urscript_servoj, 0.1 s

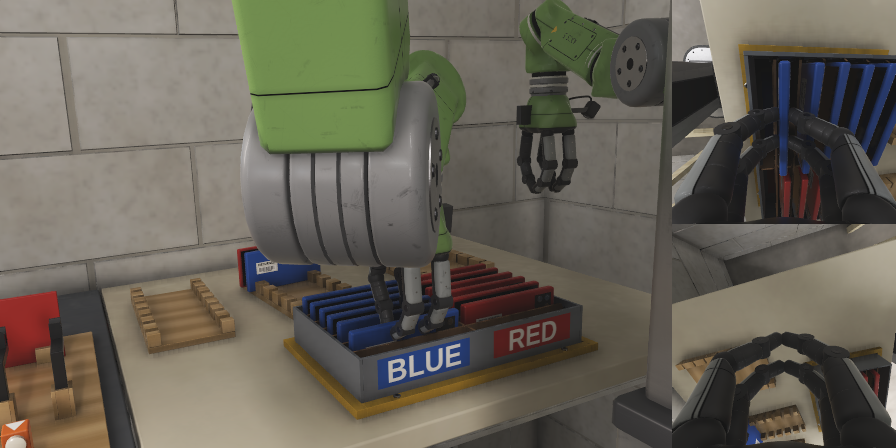R joints 19 -19 90 40 123 144 -63, 472 -334 171, 0 0 -100, -98 22 0, 0, tips 18 -8 144, 18 4 144, -18 6 144, -18 -6 144. L joints -40 -59 66 98 37 -122 -100, 280 60 72, 13 0 -99, 99 -1 13, 4, tips 18 9 146, 18 -10 146, -18 -10 146, -18 10 146. Torso joints 793. Base. Camera -270 391 317, 89 -40 -20, -42 -91 -4
servoj([0.3346, -0.3323, 1.5723, 0.6901, 2.1541, 2.5057, -1.1022]) # right
rq_move(255) # right
set_thumb([0.018, -0.008, 0.144]) # right
set_index([0.018, 0.004, 0.144]) # right
set_middle([-0.018, 0.006, 0.144]) # right
set_ring([-0.018, -0.006, 0.144]) # right
servoj([-0.6912, -1.0340, 1.1468, 1.7104, 0.6510, -2.1311, -1.7402]) # left
rq_move(247) # left
set_thumb([0.018, 0.009, 0.146]) # left
set_index([0.018, -0.010, 0.146]) # left
set_middle([-0.018, -0.010, 0.146]) # left
set_ring([-0.018, 0.010, 0.146]) # left
set_torso([0.793])
set_base([0.000, 0.000, 0.0000])

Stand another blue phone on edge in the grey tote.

set_thumb([0.018, -0.003, 0.142]) # right
set_index([0.018, -0.004, 0.141]) # right
set_middle([-0.018, -0.002, 0.140]) # right
set_ring([-0.018, 0.002, 0.140]) # right
servoj([-0.6896, -1.0345, 1.1447, 1.7122, 0.6503, -2.1283, -1.7432]) # left
rq_move(255) # left
set_thumb([0.018, 0.003, 0.144]) # left
set_index([0.018, -0.002, 0.143]) # left
set_middle([-0.018, -0.001, 0.143]) # left
set_ring([-0.018, 0.002, 0.143]) # left
